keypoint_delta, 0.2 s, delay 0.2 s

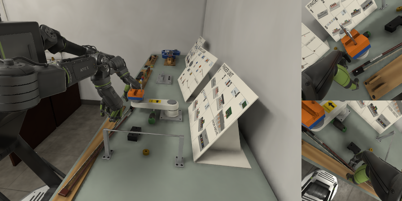R -171 374 654, -41 91 10, 90 42 -11, 24, tips 15 27 124, 24 66 125, 6 66 125, -10 40 66, -21 39 60. L -89 429 919, -3 100 -9, -96 -1 27, 39, tips 15 -9 119, 15 -81 115, 7 -44 74, -10 -40 66, -21 -39 60. Base. Camera 470, 1 42 91, 100 -1 0

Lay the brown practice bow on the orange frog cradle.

R500500500504502499496498500t500500499i500500500m500500500r500500500l500500500 L500511501514500499487500506t501490487i501509493m499500499r500500500l500500500 B500500500
